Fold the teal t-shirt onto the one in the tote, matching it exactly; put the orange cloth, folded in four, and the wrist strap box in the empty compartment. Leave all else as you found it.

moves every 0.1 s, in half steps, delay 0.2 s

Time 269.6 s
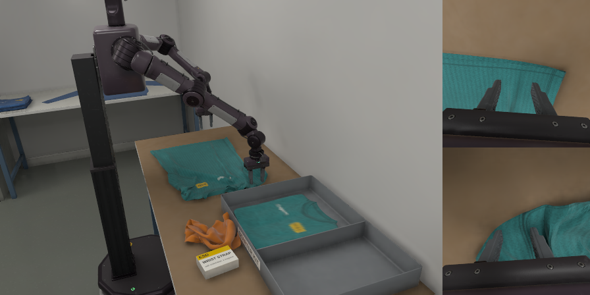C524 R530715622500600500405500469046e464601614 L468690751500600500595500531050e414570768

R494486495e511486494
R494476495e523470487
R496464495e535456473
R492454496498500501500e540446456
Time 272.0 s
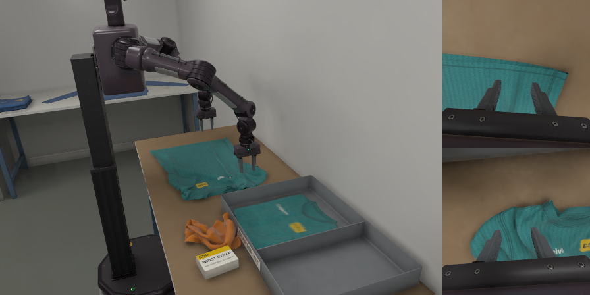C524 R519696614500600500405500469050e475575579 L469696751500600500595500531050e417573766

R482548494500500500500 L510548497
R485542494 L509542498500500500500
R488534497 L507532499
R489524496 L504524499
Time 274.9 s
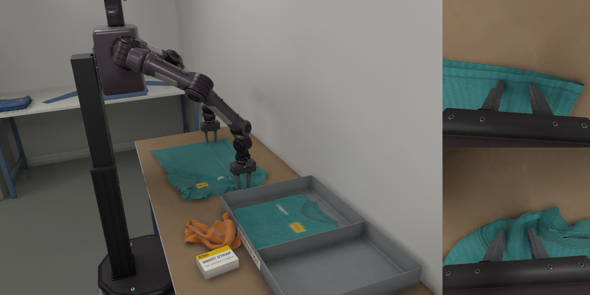C524 R514715612500600500405500468037e471588586 L473715750500600500595500532038e423588752

R496502498500500500490 L497502500500500500490
R496502498500500500490 L497502500500500500490
R496500498500500500490 L497500500500500500503
hold
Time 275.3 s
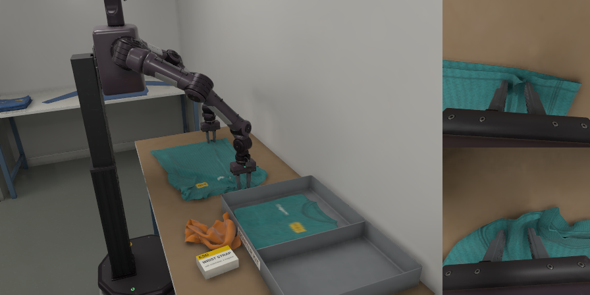C524 R514715612500600500405500468037e471588586 L473715750500600500595500532028e423588752

L497502500
R497500500500500500503
R497502500500500500494 L497502500500500500490
R497500500500500500490 L497502500500500500490
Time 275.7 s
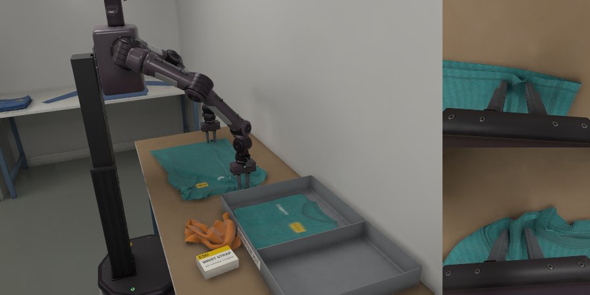C524 R514715612500600500405500468030e471588586 L473715750500600500595500532031e423588752

R497500500500500500490 L497500500500500500490
R497502500500500500490
L497502500
hold
R497500500500500500492 L496502498500500500492
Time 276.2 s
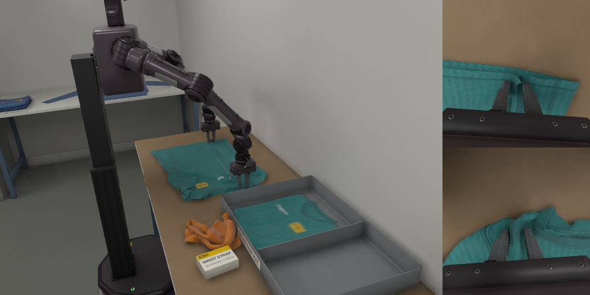C524 R514715612500600500405500468021e471588586 L474715750500600500595500532021e423588752

hold
R497502500
hold
hold
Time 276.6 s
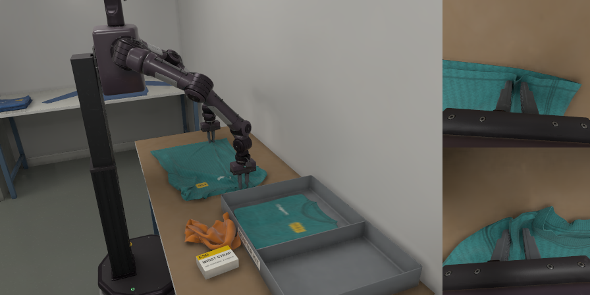C524 R514715612500600500405500468021e471588586 L474715750500600500595500532014e423589752

R496500498
R496500498498500501495 L497502500500500500493
L497500500500500500493
R497502500 L496502501500500500493
hold
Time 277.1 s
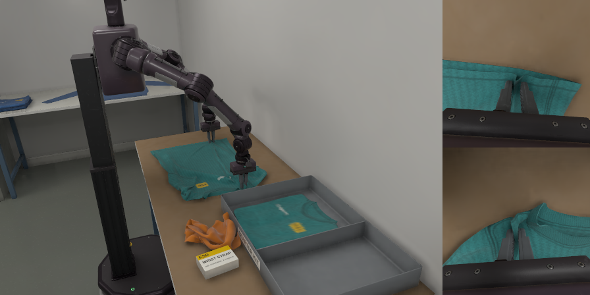C524 R514715612500600500405500468007e471588586 L474715750500600500595500532014e423589752

hold
R497500500
hold
R497502500
hold
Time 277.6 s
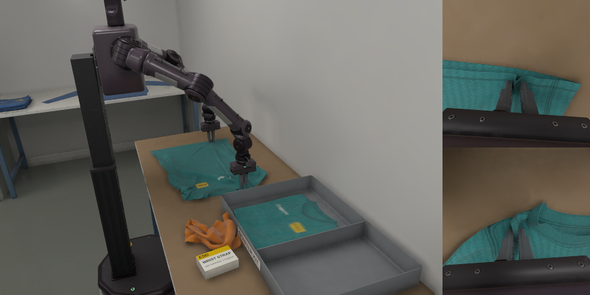C524 R514715612499600499405499468007e471588586 L474715750500600500595500532014e423589752

L496502498500500500505
R497500500500500500495 L497502500500500500495
hold
R497502500
hold
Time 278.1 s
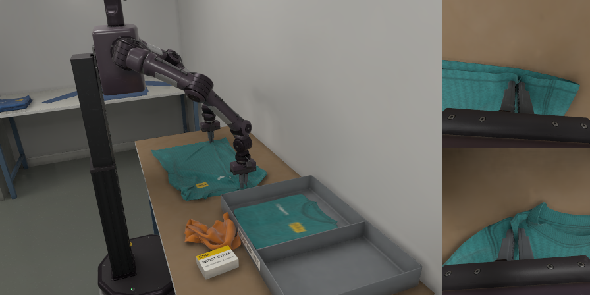C524 R514715612499600499405499468007e471588586 L474715750500600500595500532004e423589752

hold
hold
R497500500
hold
hold
R497502500
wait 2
L501500502
L508500504
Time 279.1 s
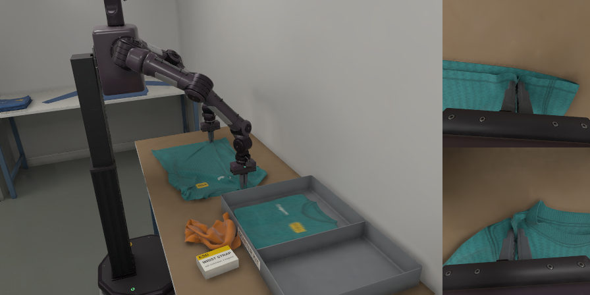C524 R514715612500600499405499469004e471588586 L474715750500600500595500532003e423589752

L518500506
L523500507
L525500509
L525500509502500499513
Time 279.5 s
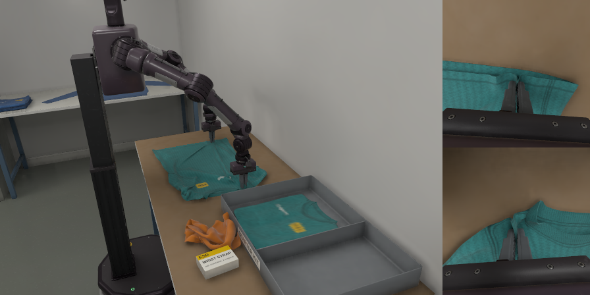C524 R514715612500600499405499469004e471588586 L476715751500600499595500532003e424589750

L522500508
L521500507500500500526
L519502508
L518500506502500499538
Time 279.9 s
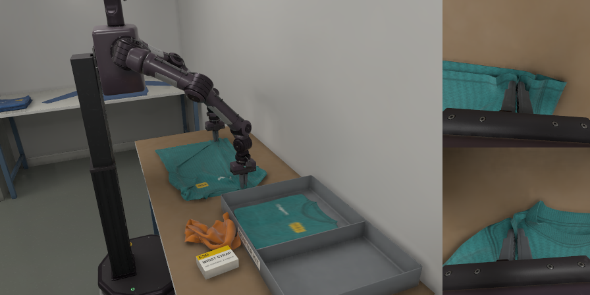C524 R514715612500600499405499469004e471588586 L481715753500600500595500532003e427592744

L511500504
L508502504499500498526
L504502502499500498500
L503500500502500499503
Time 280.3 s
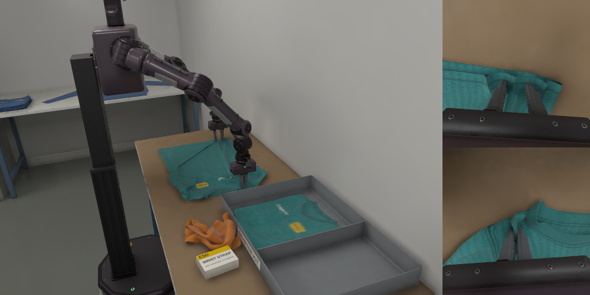C524 R514715612500600500405500468004e471588586 L485715754500600500595500532039e430596735

L497500500
L494498499500500500500
hold
L493500498
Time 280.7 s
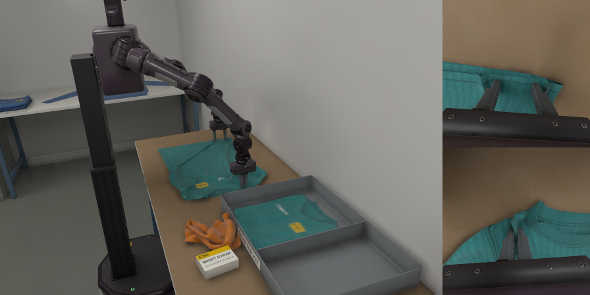C524 R514715612499600499405499469004e471588586 L487715755500600500595500532053e430598730

hold
hold
L492494499
L492484499500500500503
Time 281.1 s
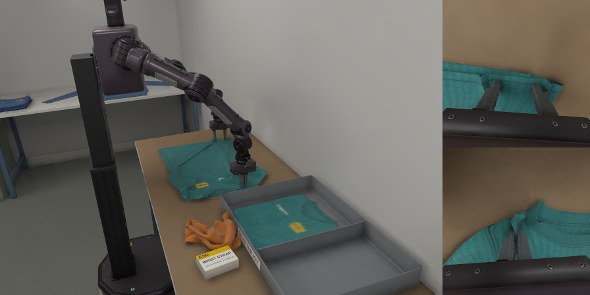C524 R514715612500600500405499469004e471588586 L487715755500600500595500532053e430599730

L493476498500500500503
L494468499500500500504
L490464497
L488462497500500500505
